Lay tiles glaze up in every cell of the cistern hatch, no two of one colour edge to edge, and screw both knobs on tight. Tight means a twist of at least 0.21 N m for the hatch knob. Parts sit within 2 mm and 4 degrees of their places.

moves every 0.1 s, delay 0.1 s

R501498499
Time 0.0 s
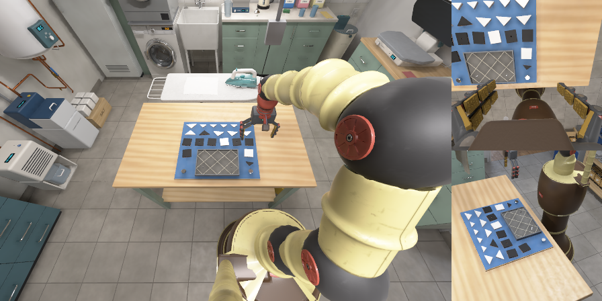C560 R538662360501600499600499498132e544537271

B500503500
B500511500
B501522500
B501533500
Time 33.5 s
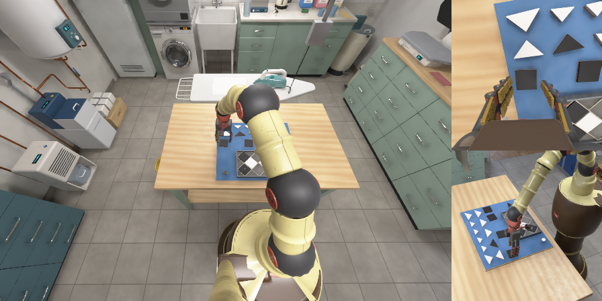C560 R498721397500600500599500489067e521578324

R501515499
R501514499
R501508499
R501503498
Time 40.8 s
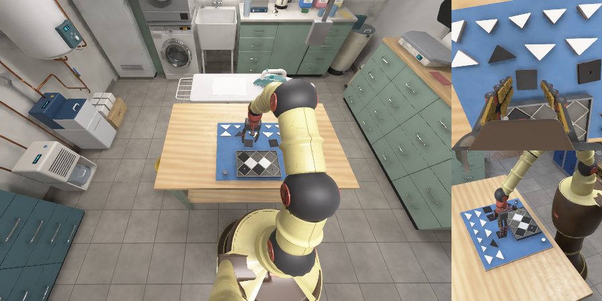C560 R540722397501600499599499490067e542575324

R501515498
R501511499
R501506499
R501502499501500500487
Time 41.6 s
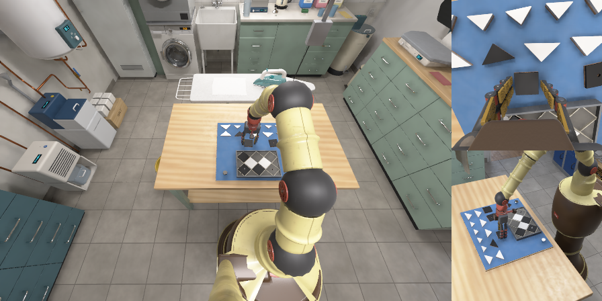C560 R540728397501600500599499490062e542578327

hold
R501497498
R501488498
R501478497500498500495
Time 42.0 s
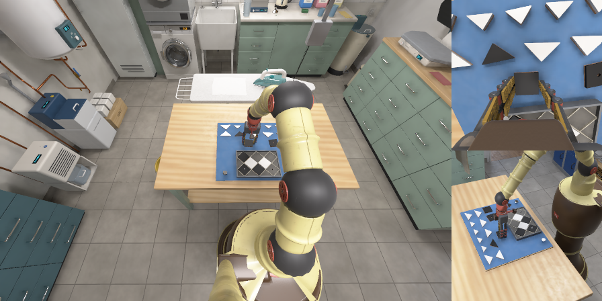C560 R540726396501600500599499490057e542577326

R505470490500491500500
R509471478500482500500
R516481461500468501500
R520492448499457500500
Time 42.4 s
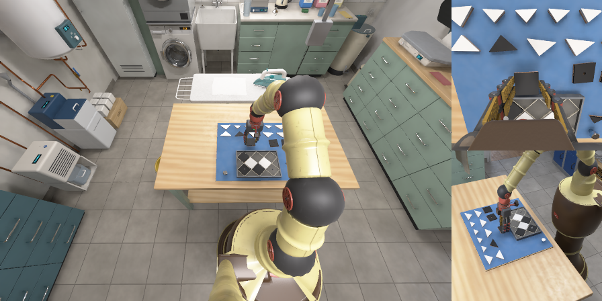C560 R543716388500600501599500516057e544567317

R521502446499455500500
R518505454499461499500
R512508468499473499500
R507508482499484500500
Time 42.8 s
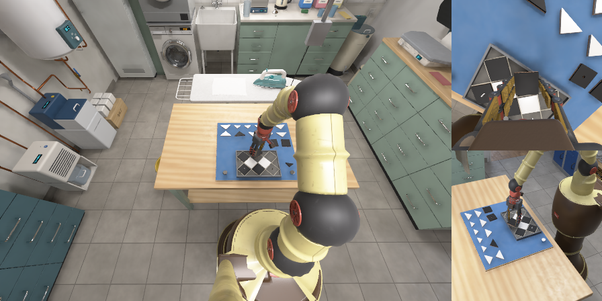C560 R549718370500600500576500565057e547562310

R503505492499493500500
hold
hold
hold
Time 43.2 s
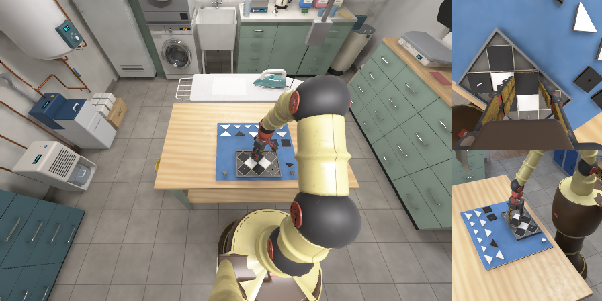C560 R550720368500600499572500569057e548563310

R501502499497500500500
R501507500494499500500
R501508500
R501504500
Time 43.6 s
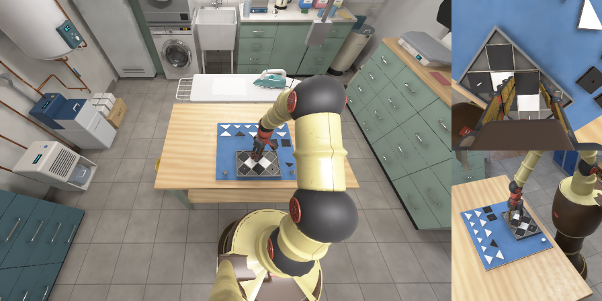C560 R550723368500600493571504570057e548566314

R501500500500500501500
R501499501
R501499501501500503500
R502500500502501504500
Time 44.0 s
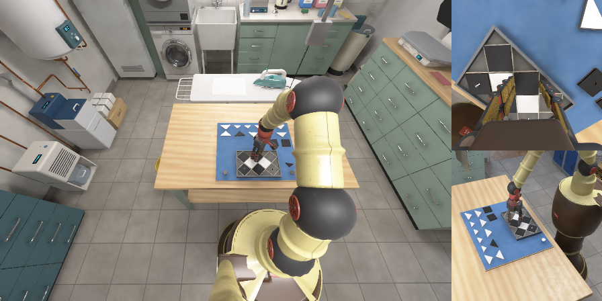C560 R550723369499600494571505570057e549566314

R502499499502500504500
hold
R501499500500500500500
hold
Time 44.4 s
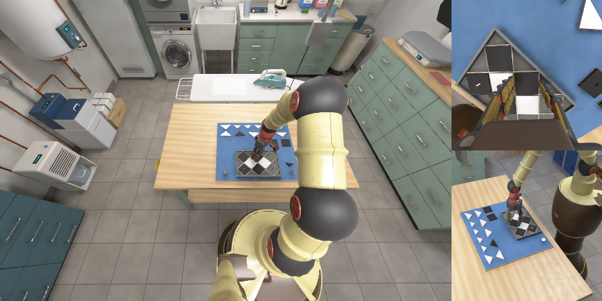C560 R550723369495600495571507570057e550566314

hold
R501499499500500500515
R501499499500500500506
hold
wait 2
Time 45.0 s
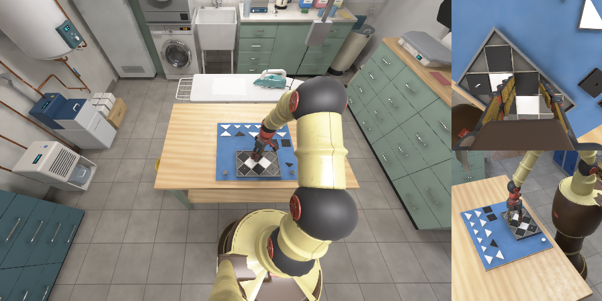C560 R550723369496600495572507569059e550566314

hold
R500497499
R500490499
R502483500500500500504
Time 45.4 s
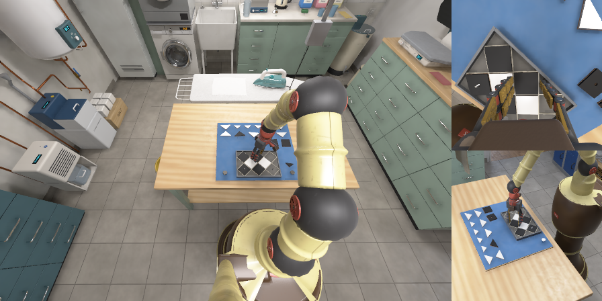C560 R550722368496600495572507569063e550565313

R509480505501504500500
R517483513501510500500
R530490525501518499500
R540497536501525498500
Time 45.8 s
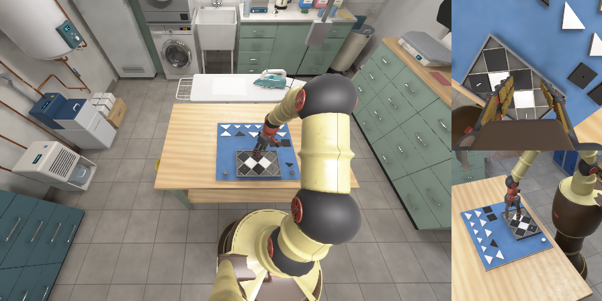C560 R557716375496600497580505559068e553564313

R546499540501528497500
R546499540501528497500
R542501534501525497500
R535504529501522497500
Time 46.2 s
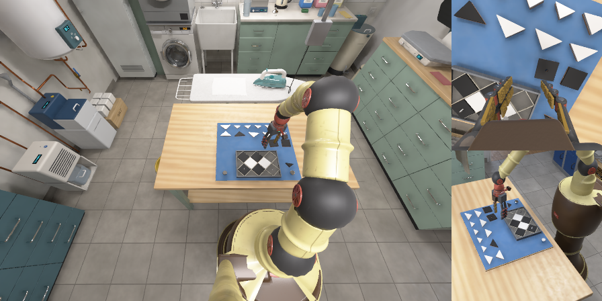C560 R575717390498600498597502524067e561571319

R524508520501515498500
R514509512501509498500
R505507504
hold
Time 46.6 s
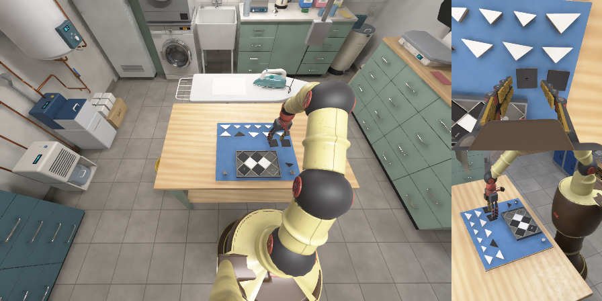C560 R582721396500600499600500509067e564576324

R499498498501500500500
hold
hold
hold
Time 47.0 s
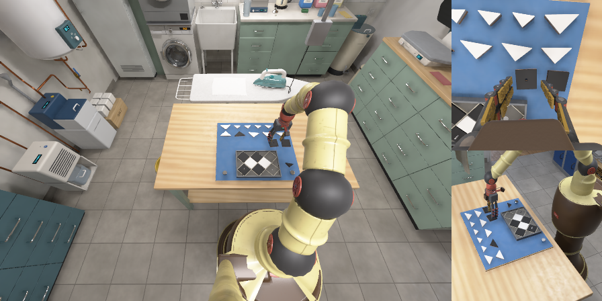C560 R582721396500600499600500508067e565576324

hold
R499499499
R498499500
hold
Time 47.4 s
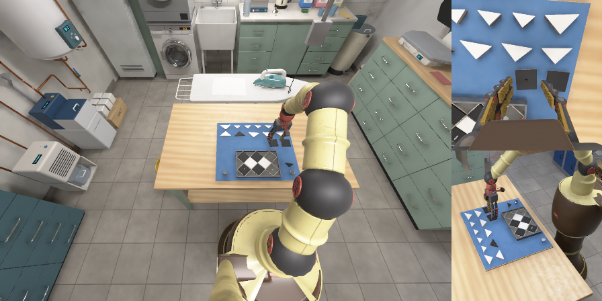C560 R582721396500600499600500509067e565576324

R499498499
hold
hold
R500506499
R500513499
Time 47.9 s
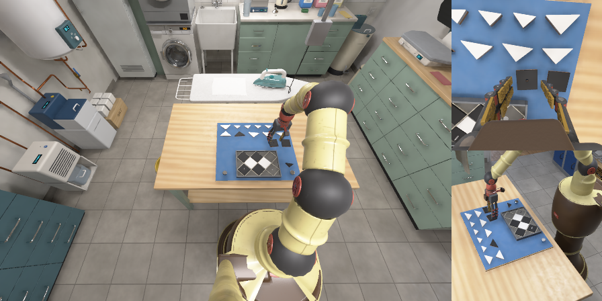C560 R582721396500600500600500509067e565577324

R500515499
R500511500
R500506498
R500503498500500500487
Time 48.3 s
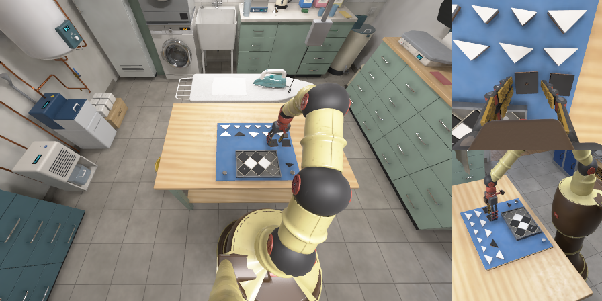C560 R582727396500600499600500509067e565580326

R500499499
hold
hold
hold
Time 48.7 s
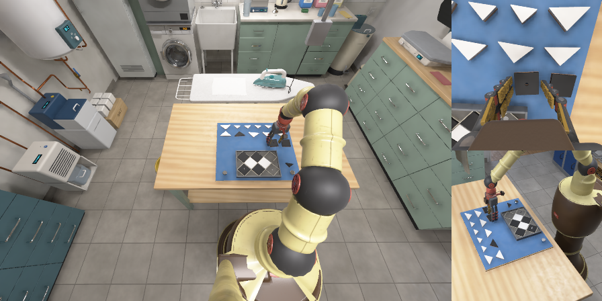C560 R582728396500600499600500509066e565581327

hold
hold
R500498499501500500495
R500496499
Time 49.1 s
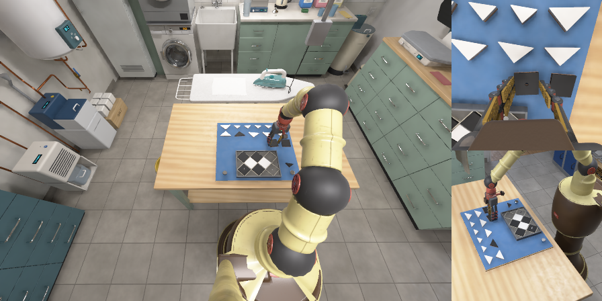C560 R582728396500600499600500509057e565580327

R500488499
R499478497
R498471489500496500500
R495471478499492500500
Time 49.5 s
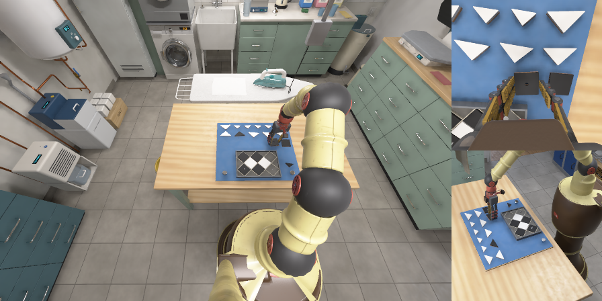C560 R582722395500600500600500509057e564575322

R492480462499486500500
R490492450499481500500
R489499444500479500500
R489499443499479500500
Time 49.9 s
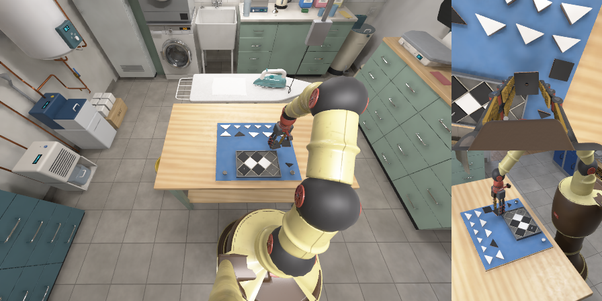C560 R578716380500600500595500531057e562565312

R488499443499478500500
R488499444499478500500
R490501450499481500500
R492502457499484500500
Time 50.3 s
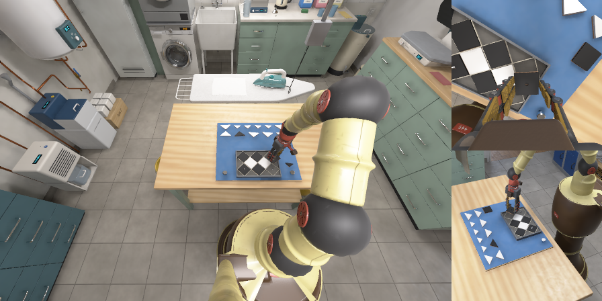C560 R573716357500600500581499559057e559558301

R494503470499489500500
R497502482499493500500
R499501492e500500504
hold
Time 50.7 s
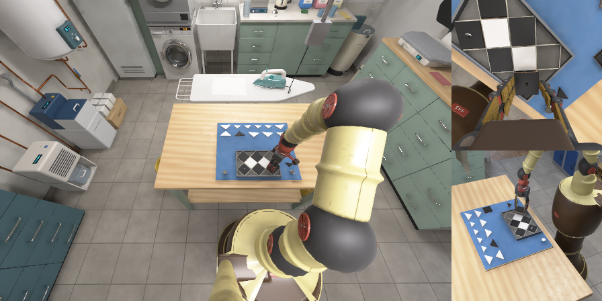C560 R571718347500600500572500570057e559556298

hold
hold
hold
hold
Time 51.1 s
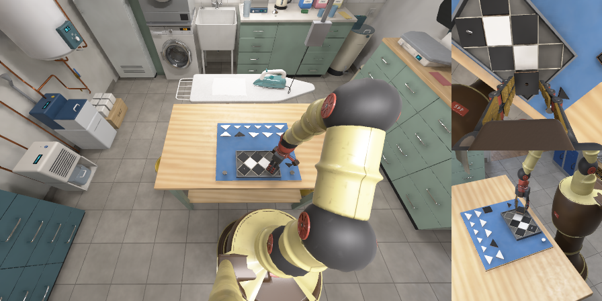C560 R571719346500600499572500570057e559557298

hold
R501498498
hold
hold
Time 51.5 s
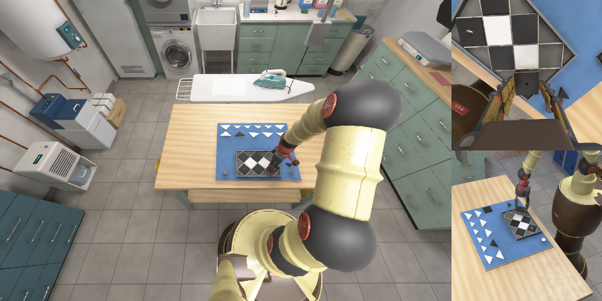C560 R571719346500600499572500570057e559557298

hold
R500503500501500500500
R500508500501500501500
R501510499500500504500
R501507499500500506500
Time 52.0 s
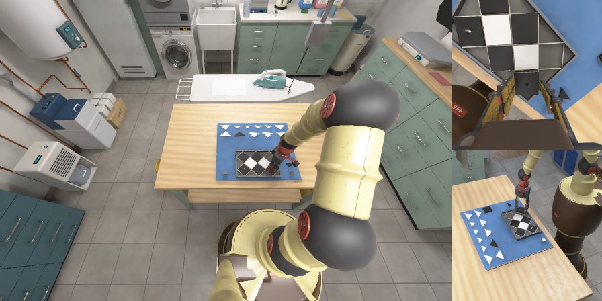C560 R571721346499600500572501570057e560559300

R501504499501500505500
R501502499
R502501499
R502500499
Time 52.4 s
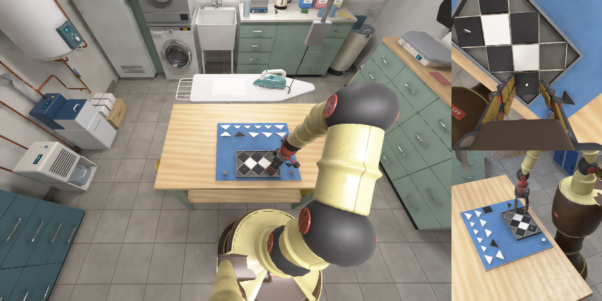C560 R571724346494600500572504570057e562560301

R501500499498500499500
R500501499496500497500
hold
R501499499499500499500
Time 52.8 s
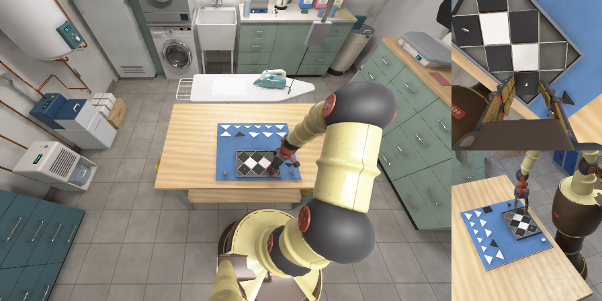C560 R572724346496600496572505570057e562561303

hold
hold
R501499499500500500515
R501499499500500500506
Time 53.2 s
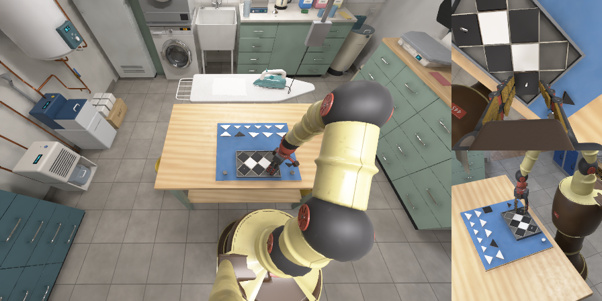C560 R572724346496600496572506570057e562561303

hold
hold
hold
hold
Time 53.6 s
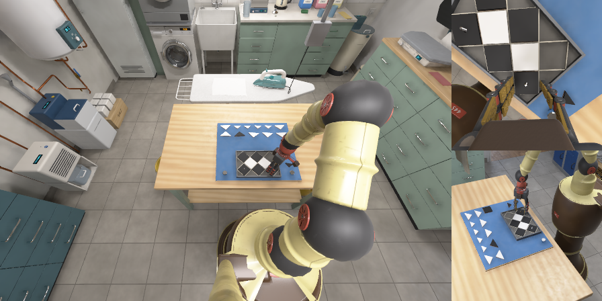C560 R572724346496600496572506570063e562561303

R500497499
R500490499
R501483500500501500504
R506481508500504499500
R512484518500509499500
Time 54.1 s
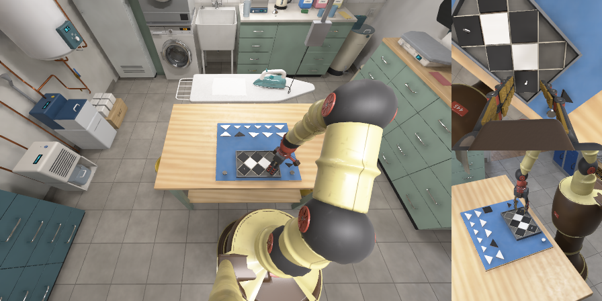C560 R572720347496600497572505569063e561558300

R522491536501516499500
R530496549501522499500
R535499555501525499500
R535498555501526499500
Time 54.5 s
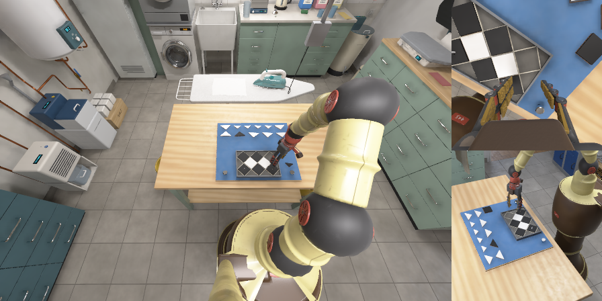C560 R582717363497600498587504549067e567563308

R534497554501526498500
R533497553501525497500
R530501548501523498500
R525505541501520498500
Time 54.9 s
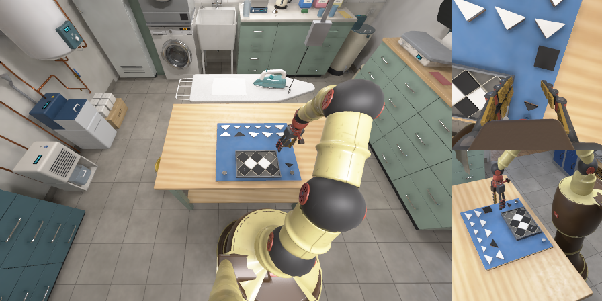C560 R596717385499600498599502514067e573573319

R518509528501514498500
R510509516501508498500
R503506506
hold
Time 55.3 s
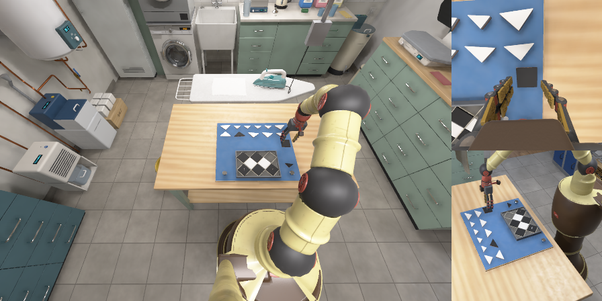C560 R603722395500600498600500496067e575580323

hold
R498498498501500500500
hold
hold
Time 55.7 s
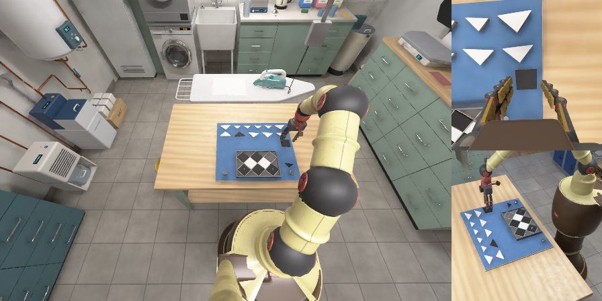C560 R603722396500600500600500496067e576580324

hold
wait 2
R498498499
hold
hold
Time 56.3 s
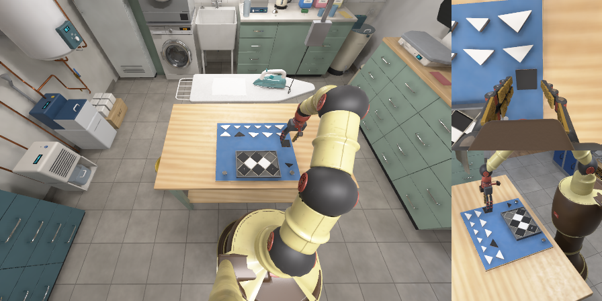C560 R603722396500600500600500496067e575580324

hold
R499505499
R500512499
R499515499
R499511500
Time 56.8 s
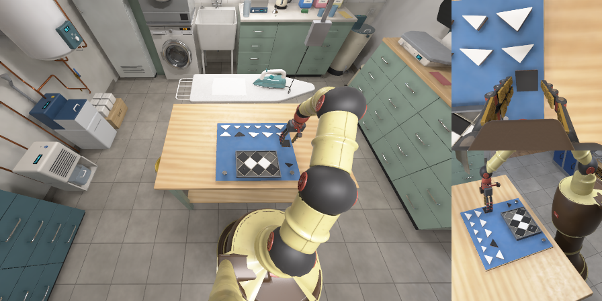C560 R603726396500600499600500496067e576582325

R499506499
R499502498500500500487
hold
hold
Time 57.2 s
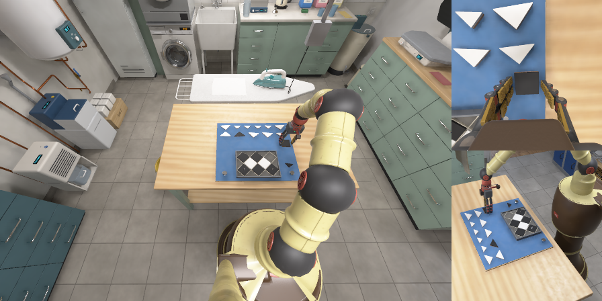C560 R603728396500600499600500496067e576584326

hold
hold
hold
R499499499
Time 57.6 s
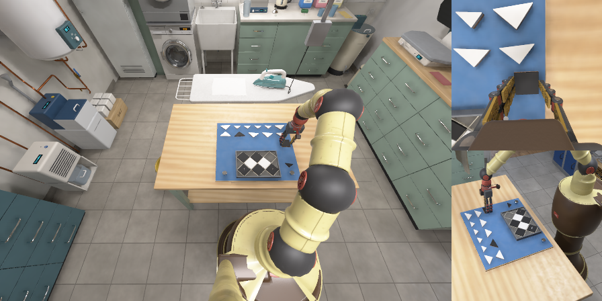C560 R603728396500600499600500496057e576584326

hold
R499497499500500500495
R499488499
R498477498
R492470492501505500500
R483471483500511500500
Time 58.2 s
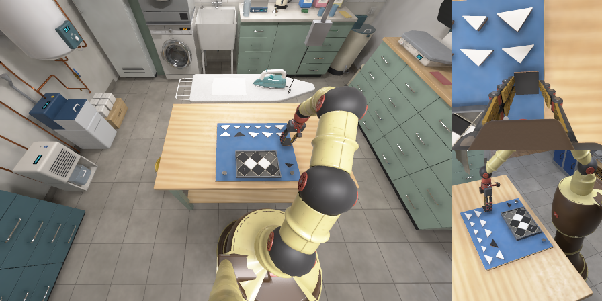C560 R602721394500600500600500494057e575578322

R470481472500520500500
R459491463499527500500
R454499457499531500500
R454499458499531500500
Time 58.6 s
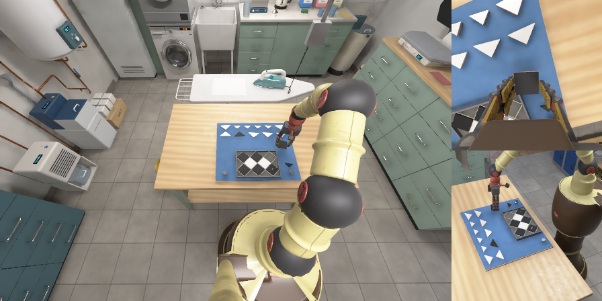C560 R587717382501600500591499459057e566568315

R459502462500528501500
R465505468500523501500
R476507477499516501500
R486508486499510501500
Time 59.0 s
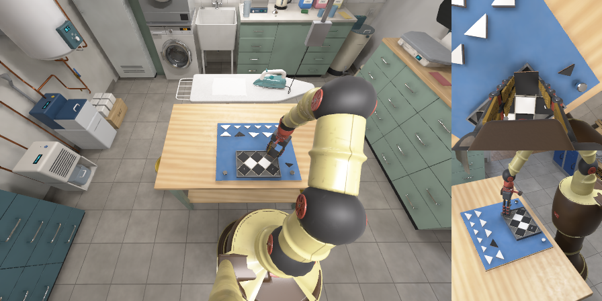C560 R573719369501600500573499431057e559563310

R495505494
hold
hold
hold
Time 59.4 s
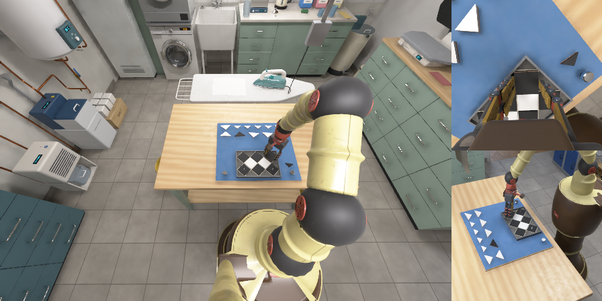C560 R571721367500600499570499429057e559564310

hold
hold
hold
R501499500
hold
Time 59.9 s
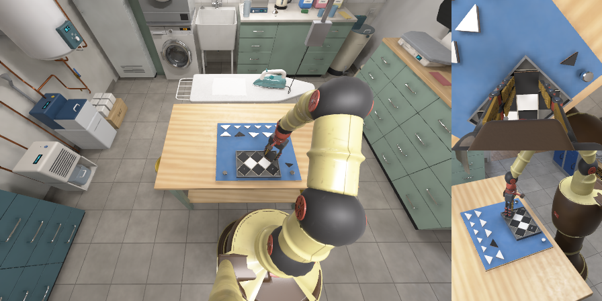C560 R571721368500600500570499429057e559564310

hold
hold
R500502498500501503500
R500506499500501506500
R501507499
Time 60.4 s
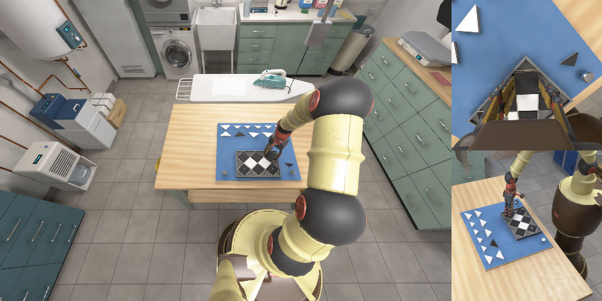C560 R571722368498600499570501428057e561565311

R501504500501500502500
R502501499
R502499499
R502499499502500498500
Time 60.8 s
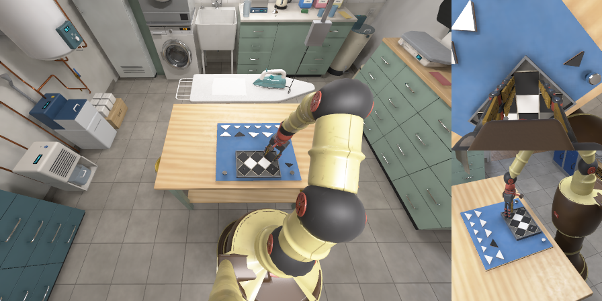C560 R572724368494600500569504428057e562566312

R501500499503500497500
R501500499502500497500
hold
hold
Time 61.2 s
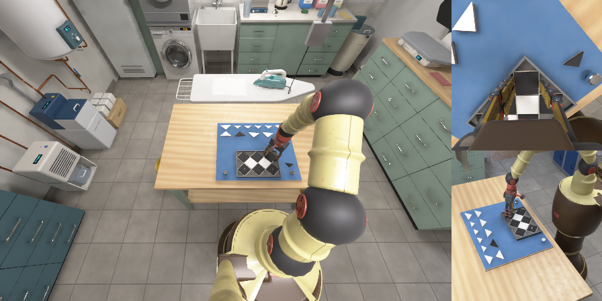C560 R572724368498600502570503428057e561566311

R501499500501500500500
hold
hold
R502499500501500500514
R502499500501500500506
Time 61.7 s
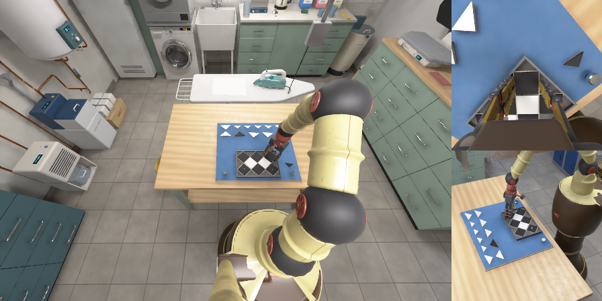C560 R571724368497600502570503428057e561566311

hold
hold
R500498499
R500490498
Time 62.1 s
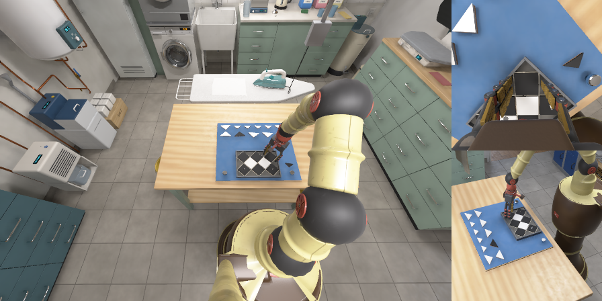C560 R572724368497600503570504428070e561566311

R500482500500501500465
R501480508500504500500
R502484519500508500500
R503491536499514499500
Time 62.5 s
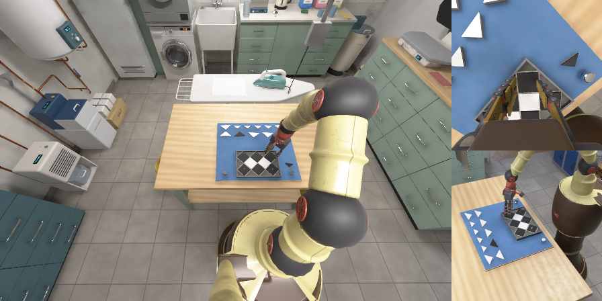C560 R572718372498600503565504424039e560563310

R505496551499519499500
R505499557499522500500
R506498557499522500500
R506497556500522500500
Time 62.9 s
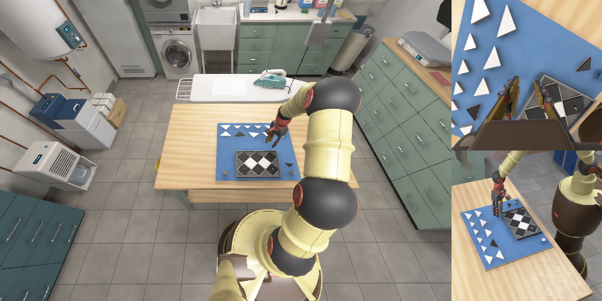C560 R575718393499600501541501409035e561572321

R505497556500522499500
R505498555500522499500
R505499555500522500500
R505502550501520500500
